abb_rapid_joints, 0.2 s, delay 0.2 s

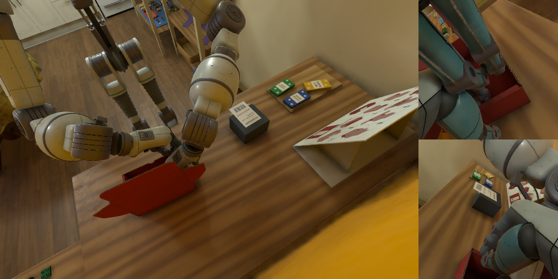R joints 34 20 -30 101 62 -80 -43, 586 15 122, 2 13 -99, 15 98 13, 0, tips 20 51 153, 30 66 155, 6 64 154. L joints 56 28 -63 83 75 -70 -52, 646 35 35, 2 15 -99, 6 99 15, 37, tips 22 -29 153, 30 -86 155, 6 -86 154. Torso joints 561. Base. Camera 952 35 688, -49 18 -85, 50 86 -11
T_ROB_R: MoveAbsJ [33.6,19.9,-30.5,101.4,62.1,-79.5,-42.9], vmax, fine, tool0;
T_ROB_R: g_MoveTo 0.0;
T_ROB_R: Set_thumb [19.9,51.0,153.1];
T_ROB_R: Set_index [29.9,66.0,154.5];
T_ROB_R: Set_middle [5.9,63.6,154.2];
T_ROB_L: MoveAbsJ [55.7,28.2,-62.6,82.6,74.5,-69.6,-52.2], vmax, fine, tool0;
T_ROB_L: g_MoveTo 36.6;
T_ROB_L: Set_thumb [21.9,-29.3,153.5];
T_ROB_L: Set_index [30.2,-86.2,154.6];
T_ROB_L: Set_middle [5.8,-86.4,154.1];
Set_torso [560.6];
Set_base [0.0,0.0,0.0];

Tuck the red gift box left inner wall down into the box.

T_ROB_R: MoveAbsJ [31.9,26.3,-25.6,104.3,69.6,-81.6,-46.4], vmax, fine, tool0;
T_ROB_R: g_MoveTo 31.7;
T_ROB_R: Set_thumb [19.9,31.6,153.1];
T_ROB_R: Set_index [29.9,84.7,154.2];
T_ROB_R: Set_middle [5.9,83.9,154.5];
T_ROB_L: MoveAbsJ [55.4,29.3,-60.6,83.7,77.8,-69.8,-54.1], vmax, fine, tool0;
T_ROB_L: g_MoveTo 36.8;
T_ROB_L: Set_thumb [21.6,-28.7,153.5];
T_ROB_L: Set_index [30.2,-86.3,154.6];
T_ROB_L: Set_middle [5.8,-86.5,154.0];
